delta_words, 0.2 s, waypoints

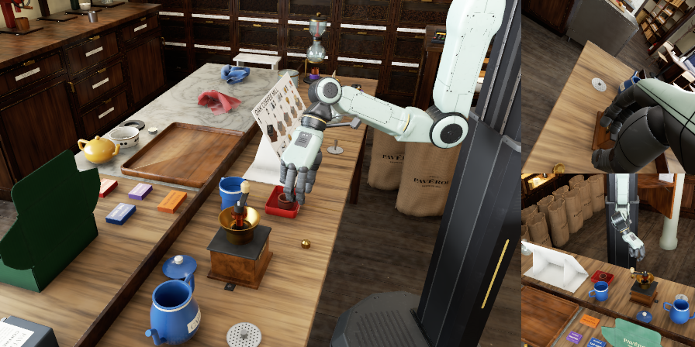R 109 623 938, -2 100 0, -54 -1 -84, 37, tips 20 28 149, 31 84 150, 8 84 150, -13 48 79. Base. Camera 817, 0 52 86, 100 0 0

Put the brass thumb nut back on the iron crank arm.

R right 17 down 14 away 8 ccw 9 close 1t500500500i500500500m500500500r500501500 B500500500
